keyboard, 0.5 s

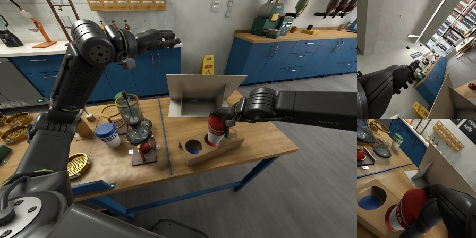R 167 365 332, 0 100 0, -37 0 93, 81, tips 12 -10 103, 18 94 100, 3 86 106, -10 83 103, -23 85 87. L -35 125 423, 51 72 47, -56 69 -45, 0, tips 54 -80 67, 19 -68 89, 4 -71 93, -11 -66 89, -26 -58 77. Base. Head 16 44. Camera 1329, 0 70 72, 100 0 0

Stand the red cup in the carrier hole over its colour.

R> a4 f46 w3 x9
